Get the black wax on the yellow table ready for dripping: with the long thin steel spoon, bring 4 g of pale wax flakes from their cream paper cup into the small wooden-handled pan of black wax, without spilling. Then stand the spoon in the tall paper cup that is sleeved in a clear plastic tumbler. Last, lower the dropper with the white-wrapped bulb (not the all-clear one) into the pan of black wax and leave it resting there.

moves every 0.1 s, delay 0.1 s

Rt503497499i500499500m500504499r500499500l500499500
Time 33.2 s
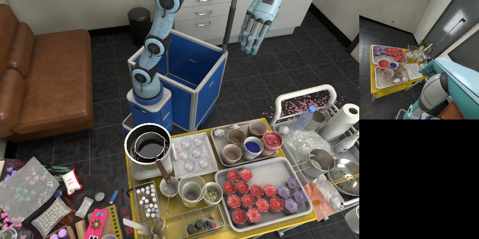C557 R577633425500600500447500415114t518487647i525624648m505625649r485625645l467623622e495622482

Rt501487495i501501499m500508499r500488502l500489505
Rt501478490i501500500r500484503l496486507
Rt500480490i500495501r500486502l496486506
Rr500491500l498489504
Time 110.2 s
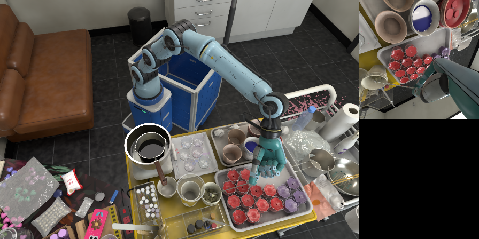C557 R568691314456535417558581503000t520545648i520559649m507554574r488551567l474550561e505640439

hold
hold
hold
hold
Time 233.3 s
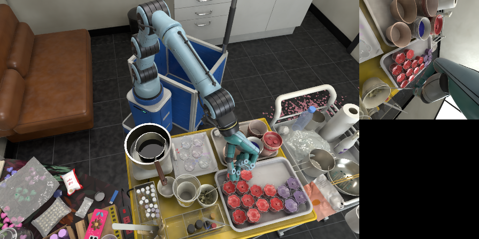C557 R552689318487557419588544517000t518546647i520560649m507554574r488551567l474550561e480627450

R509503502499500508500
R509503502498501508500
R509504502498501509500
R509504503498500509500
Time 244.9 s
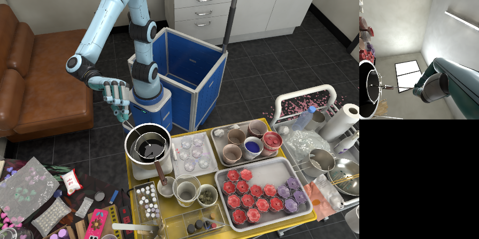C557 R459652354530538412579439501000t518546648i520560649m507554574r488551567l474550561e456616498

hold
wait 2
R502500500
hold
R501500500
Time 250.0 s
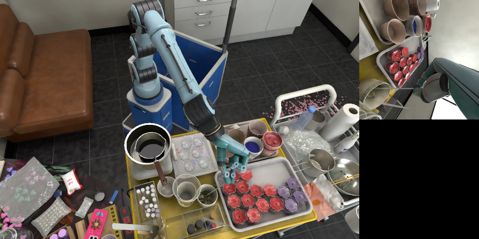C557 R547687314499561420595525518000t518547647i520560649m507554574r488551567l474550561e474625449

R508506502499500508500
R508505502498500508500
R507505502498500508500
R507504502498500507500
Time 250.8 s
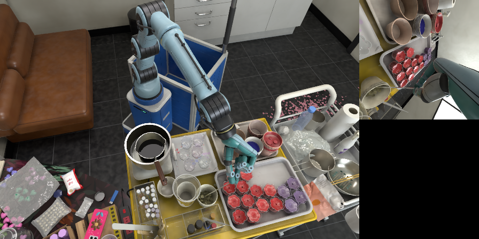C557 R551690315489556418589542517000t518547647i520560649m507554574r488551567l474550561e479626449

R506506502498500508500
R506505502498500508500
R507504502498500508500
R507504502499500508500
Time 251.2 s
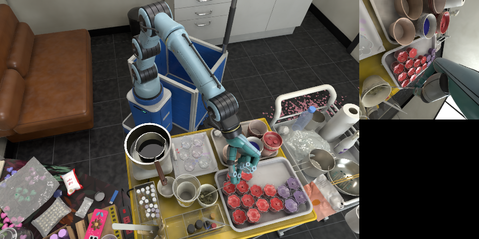C557 R553692316484553417585550516000t518547647i520560649m507554574r488551567l474550561e482627448

R507504502499500508500
R507504502498500508500
R508504502498500509500
R508505502498501509500
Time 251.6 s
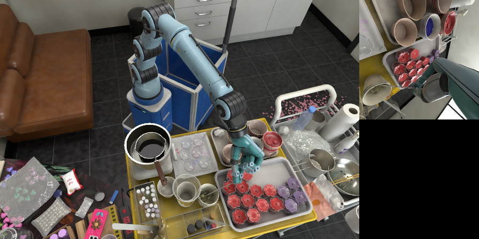C557 R555693317480550416580558515000t519547648i520560649m507554574r488551567l474550561e485628447

R508505502498501509500
R509505502498500509500
R508505502498500509500
R510506502497500511500
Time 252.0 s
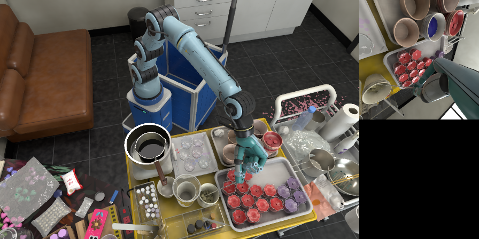C557 R558694317475546415574566514000t519547648i520560649m507554574r488551567l474550561e488630446

R511507503496500513500
R513508503496500517500
R516507503495500520500
R517498502496501519500
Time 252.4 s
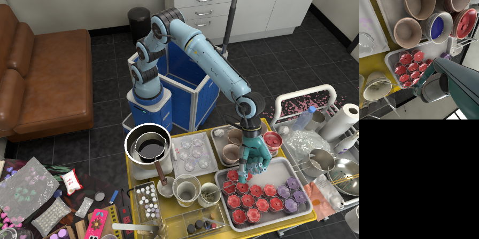C557 R561696318468539413563577511000t519546648i520560649m507554574r488551567l474550561e494632445

R516488502496501515500
R510486501
hold
R502497500499500502500
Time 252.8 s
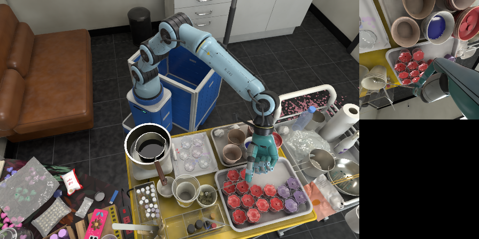C557 R565694318463530412550586508000t519546648i520560649m507554574r488551567l474550561e501636443

R501498500
hold
hold
hold
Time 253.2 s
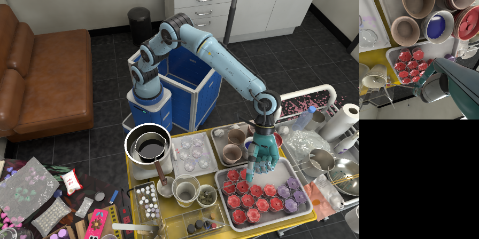C557 R566693318462529412549587507000t519546648i520560649m507554574r488551567l474550561e502637443

hold
R499500500
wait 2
R493490493501505490500
R487480487501511480500
R481472481502516472500
R479470479502517469500
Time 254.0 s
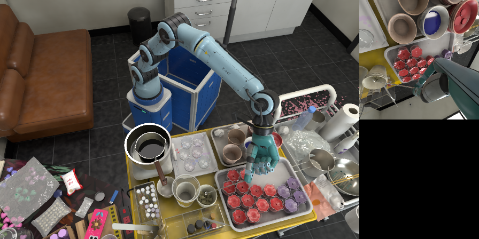C557 R563690316460534415560580504000t519546648i520560649m507554574r488551567l474550561e500636443

R477472479502517468500
R475473481501515467500
R471481487501512467500
R467488493499508468500
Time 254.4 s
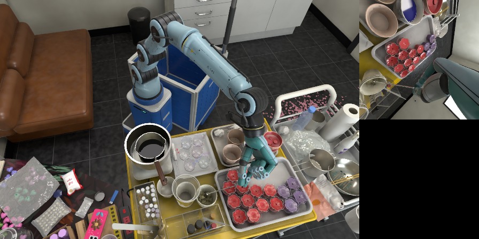C557 R556682310460551424584554492000t519546648i520560649m507554574r488551567l474550561e493633441

R469496498498505473500
R474503501498502479500
R484508502
R492510501500500496500
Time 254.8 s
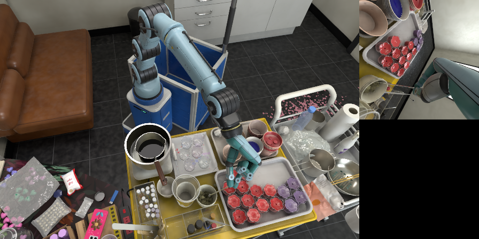C557 R547681309472560425595527486000t519546648i520560649m507554574r488551567l474550561e482628447

R499512500500500501500
R502512500500500504500
R504511500500500505500
R504509500501500505500
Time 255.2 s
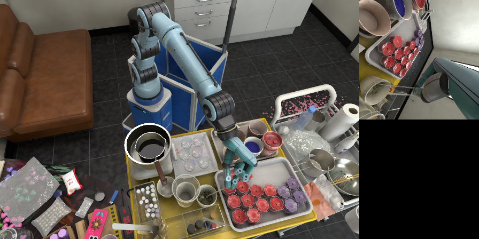C557 R546685309472560425595527486000t519547648i520560649m507554574r488551567l474550561e480627448

R505507500501500506500
R506506499501500506500
R506505499500500506500
R506506499501500506500
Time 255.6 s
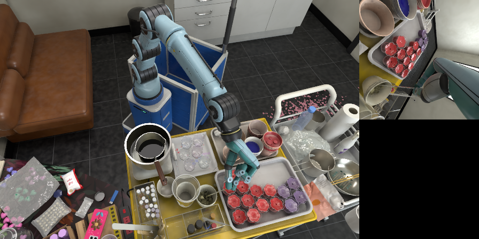C557 R548687309468559425593533487000t519547648i520560649m507554574r488551567l474550561e483629446

R507505500501500507500
R507505500501500507500
R507505499500500507500
R506506499500500507500
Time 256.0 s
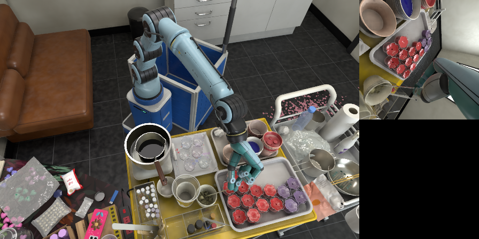C557 R550689309464557426591540487000t519547648i520560649m507554574r488551567l474550561e486630444

R506505500501500507500
R506505500501500507500
R506506499501500508500
R506506499501500508500
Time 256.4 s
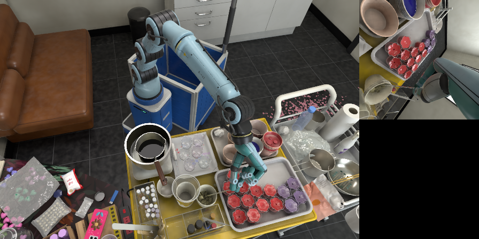C557 R552690308460554426587548488000t519547648i520560649m507554574r488551567l474550561e489632442

R506505499501500508500
R507504500501500508500
R508504500501500508500
R508503500500501509500
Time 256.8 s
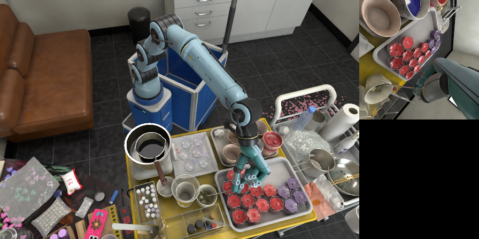C557 R554692308455551427582555488000t519547648i520560649m507554574r488551567l474550561e492635439

R508504499500501509500
R509504499501500509500
R509504499501500509500
R509504499501500509500
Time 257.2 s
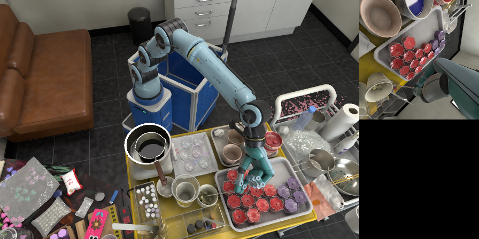C557 R556693308450547427577563488000t519546648i520560649m507554574r488551567l474550561e497638437

R509505499501500510500
R510506499501500511500
R511508499501500513500
R512509498501500515500
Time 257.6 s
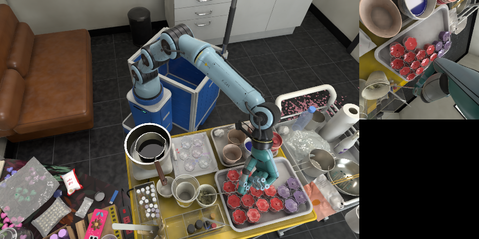C557 R559694307445542428569572490000t519546648i520560649m507554574r488551567l474550561e502642434

R514510498502500518500
R516508497502500520500
R516498496502501518500
R515488496501501514500
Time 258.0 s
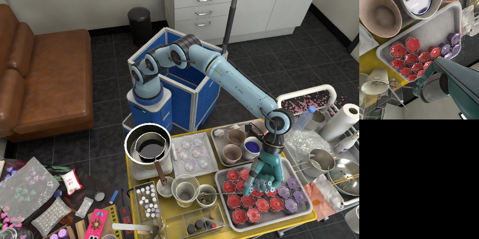C557 R563697307438532428554584492000t519546648i520560649m507554574r488551567l474550561e511650429

R511486498
hold
R501496500500500502500t502518493
hold
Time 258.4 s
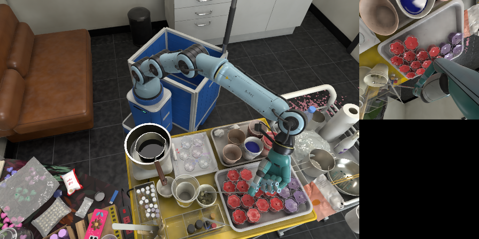C557 R566693306435527429546589492000t519546648i520560649m507554574r488551567l474550561e518658425

R500499500
hold
R495495501500498495500
R486486504501494485500
R477476507501491475500
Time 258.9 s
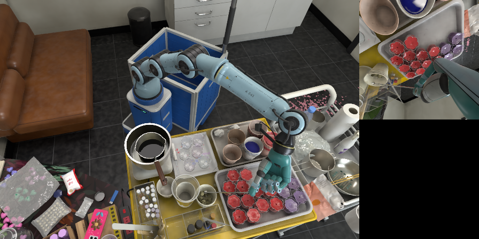C557 R566693306436527429546588492000t518547647i520561649m507554574r488551567l474550561e518658425

R471471510502488469500
R469470511503487466500
R467468511503487465500
R466469510502487465500
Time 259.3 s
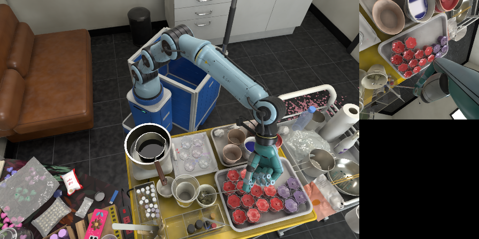C557 R559686308455545423570572500000t518547647i520561649m507554574r488551567l474550561e500640435

R466471508502487465500
R466476506502489466500
R465486501503492467500
R467496496503495470500
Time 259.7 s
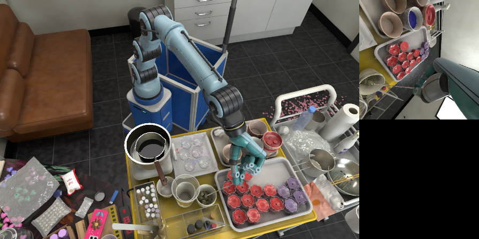C557 R551678311486558420590541514000t518547647i520561649m507554574r488551567l474550561e481628445

R472505493503497476500
R480511493502499483500
R488513495
R495513497
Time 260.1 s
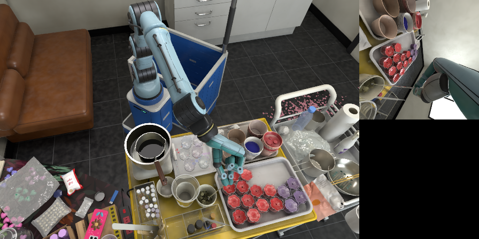C557 R542678310507562422597513519000t518547647i520561649m507554574r488551567l474550561e472626447

R499512499500500500500
R502510500500500502500
R504508500499500503500
R505506500499500504500
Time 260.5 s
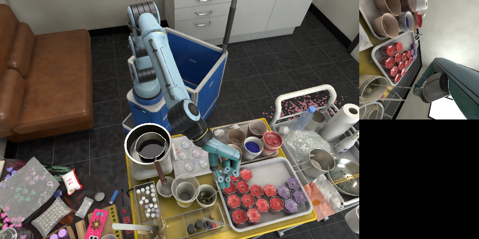C557 R541682309508562422598511519000t518547647i520561649m507554574r488551567l474550561e471626447

R506505501499500506500
R507504501499500506500
R507504501499500506500
R507504501498500506500
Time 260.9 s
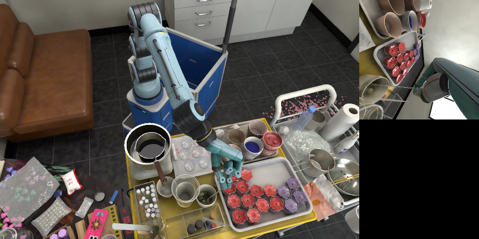C557 R543684309505562421597516519000t518547647i520561649m507554574r488551567l474550561e473627446

R508504501498500506500
R508503501498500506500
R507503501499500507500
R507503501499500507500
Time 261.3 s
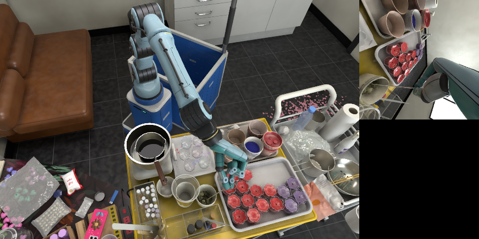C557 R545686309501560420596523518000t518547647i520561649m507554574r488551567l474550561e475627446

R507504501499500507500
R507505501498500507500
R506505501498500507500
R506506502498500508500
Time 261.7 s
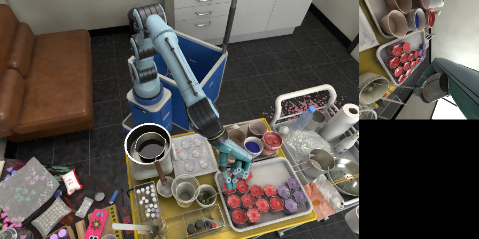C557 R547687309496559420593531518000t518547647i520561649m507554574r488551567l474550561e477628445

R506505502498500508500
R506505503498500508500
R505505503498500507500
R505505503498500507500
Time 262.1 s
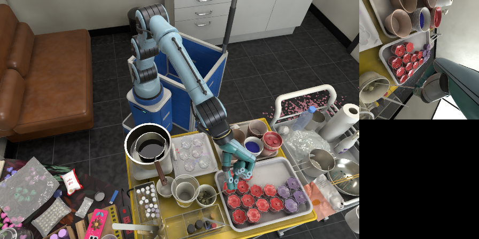C557 R549689310491557418590539517000t518547647i520561649m507554574r488551567l474550561e479628445

R505505503499500507500
R506505503499500507500
R507504503499500508500
R507504503498500508500
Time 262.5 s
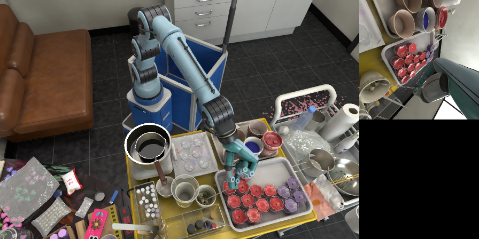C557 R551690311487555417587546517000t518547647i520561649m507554574r488551567l474550561e481629445

R507503503498500508500
R507503503498500508500
R508503503498500508500
R508504503498500508500
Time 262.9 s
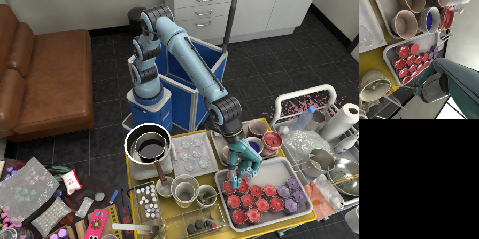C557 R553691312482552416583554516000t518547647i520561649m507554574r488551567l474550561e484629445

R508504502498500508500
R509504503498500509500
R509505503498501509500
R508505503498501509500
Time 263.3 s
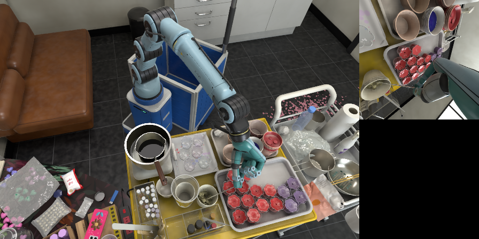C557 R555692312478548415577562515000t518547647i520561649m507554574r488551567l474550561e487631444

R509506503498500510500
R510506503497500511500
R511509504496500514500
R513511505496500517500
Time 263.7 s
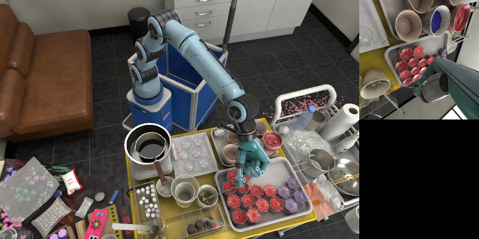C557 R558694313473543414570570513000t518547647i520561649m507554574r488551567l474550561e491632443

R514512506496500519500t504518493
R515506507496500518500
R515494508496501515500
R513486508497501511500
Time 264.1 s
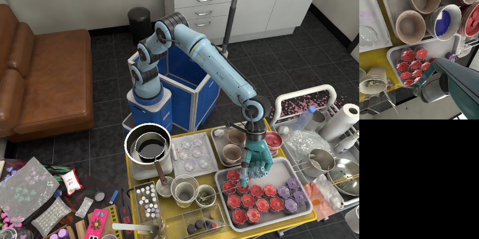C557 R562697315466533412555583510000t519547647i520561649m507554574r488551567l474550561e498636442

R508486506498501507500
hold
hold
hold
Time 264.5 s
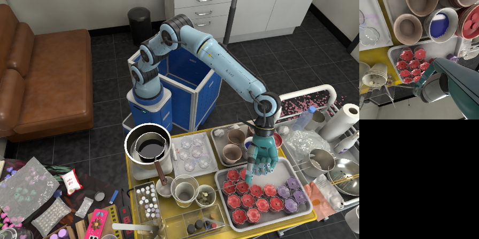C557 R565693317462528412547588507000t519547647i520561649m507554574r488551567l474550561e502637442

hold
hold
hold
R502482501500499501500
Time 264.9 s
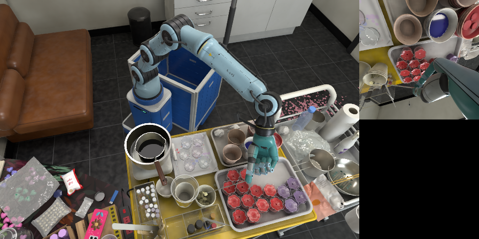C557 R565693317461527412546588507000t519547647i520561649m507554574r488551567l474550561e502638442

R504465504499499502500
R501454513499499502500
R495457522
R485465535
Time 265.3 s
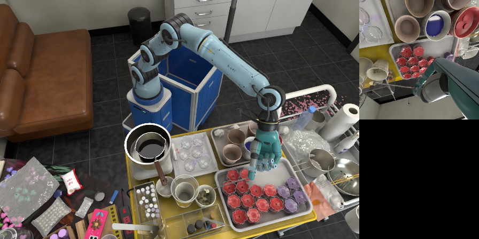C557 R566685318462526411545589507000t519547647i520561649m507554574r488551567l474550561e502637444

R477473547500500501500
R471480555
R468483559
R467485561
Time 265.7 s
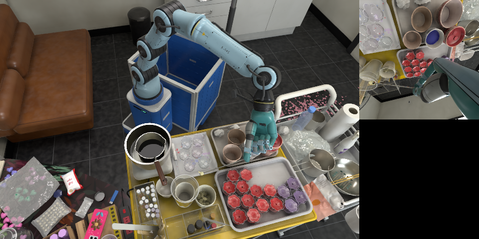C557 R560675331462525411544590507000t519547647i520561649m507554574r488551567l474550561e494628455

R465486560
R463486556501501499500
R459486547
R452488531502501497500
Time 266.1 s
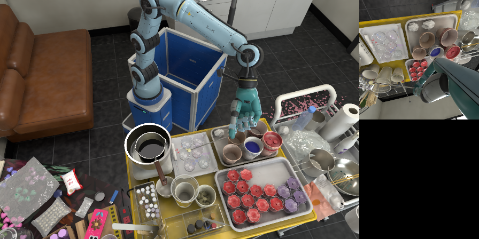C557 R549670351463525411544590506000t519547647i520561649m507554574r488551567l474550561e480620471

R444489514502501495500
R438489500502501492500
R436488492502501490500
R438482490502501483500
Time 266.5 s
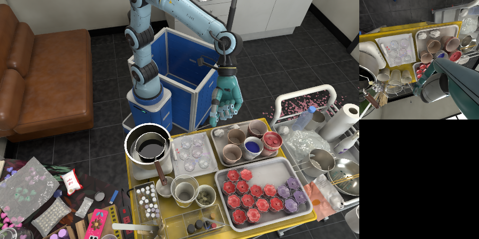C557 R532666358464528411548587507000t519547647i520561649m507554574r488551567l474550561e466616482

R442476491501501476500
R447469494500502468500
R451466495500502464500
R453467497500502462500
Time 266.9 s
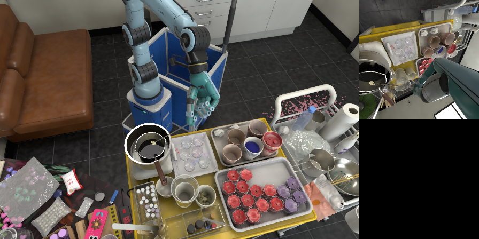C557 R513660355470538412568573509000t519547647i520561649m507554574r488551567l474550561e455615493

R455470497499502463500
R455474498499503463500
R454479498499503464500
R452483499499503464500
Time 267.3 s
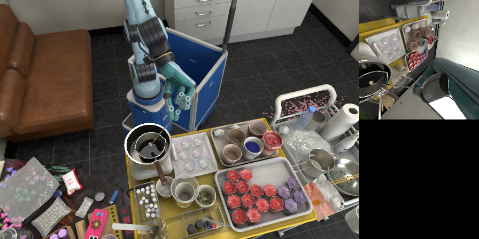C557 R499651354486547413592539507000t519547647i520561649m507554574r488551567l474550561e451615504

R449489499499503462500e512498511
R446494499499503460500
R442502498498503459500
R440508499498503457500
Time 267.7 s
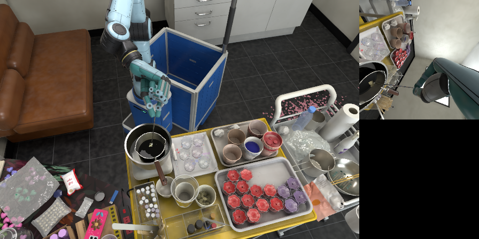C557 R484647354504550413600498504000t519547647i520561649m507554574r488551567l474550561e455615509

R440514500498503457500
R443518500498503459500
R458515500499503470500
hold
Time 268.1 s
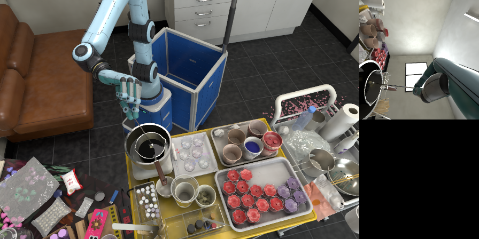C557 R465650354524542412588453501000t519547647i520561649m507554574r488551567l474550561e457615502

R492504500
R499502500500500498500
hold
hold
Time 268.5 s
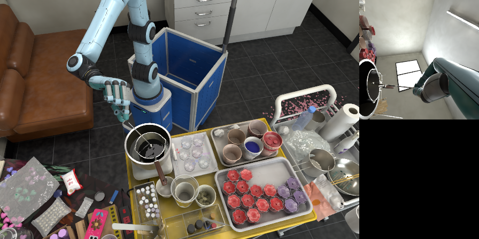C557 R459652354528538412580441500000t519547647i520561649m507554574r488551567l474550561e456615499

hold
hold
hold
hold
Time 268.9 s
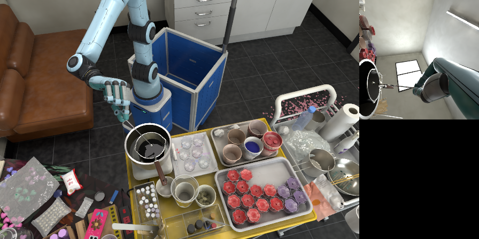C557 R459652354528537412580440500000t519547647i520561649m507554574r488551567l474550561e456615499

Rt502517493
hold
R508494500500499504500
R529479499502497514500
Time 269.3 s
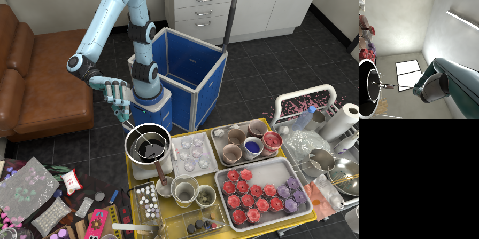C557 R459652354528538412580440500000t519547647i520561649m507554574r488551567l474550561e456615499

R550465499503494524500
R566460500503493530500
R574465502503494531500
R580475505502494529500
